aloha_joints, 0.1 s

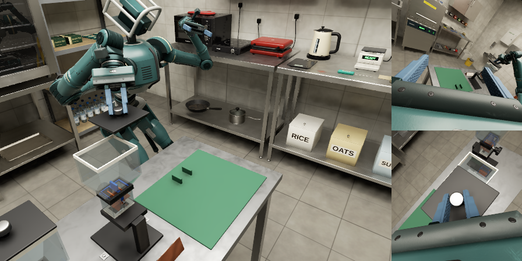R joints 147 83 -109 86 -121 102 43, 397 -655 422, 37 -54 -76, -82 -57 1, 27. L joints 63 37 -3 143 73 -84 -128, 353 120 497, 69 -72 -7, -67 -68 30, 110. Torso joints 337. Base. Camera 835 -1182 738, -32 80 -51, 93 36 -2
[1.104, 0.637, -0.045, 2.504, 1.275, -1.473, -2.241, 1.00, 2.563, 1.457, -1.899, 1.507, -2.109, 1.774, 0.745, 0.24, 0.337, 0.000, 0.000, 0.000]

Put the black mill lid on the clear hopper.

[1.103, 0.638, -0.044, 2.504, 1.275, -1.473, -2.241, 1.00, 2.590, 1.527, -1.862, 1.507, -2.159, 1.794, 0.651, 0.17, 0.337, 0.000, 0.000, 0.000]
